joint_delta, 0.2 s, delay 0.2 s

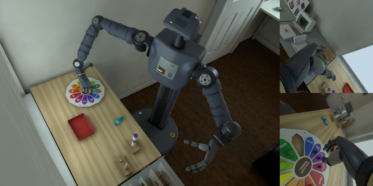R joints 62 88 -108 92 -26 40 46, 364 -444 74, 27 4 -96, 14 99 8, 22, tips 15 28 125, 24 66 126, 7 65 126, -9 40 66, -22 39 59. L joints 23 49 20 118 67 -90 89, 520 348 447, 42 -79 -45, -73 -59 35, 96, tips 15 12 123, 21 -106 124, 4 -106 125, -13 -107 122, -28 -104 102. Torso joints 748. Base. Camera 992 291 1317, -56 -28 -78, -57 81 12

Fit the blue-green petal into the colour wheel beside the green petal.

R469585494671481321642501t500499500i500500500m500501500r500500500l500500500 L501500499500500500500500
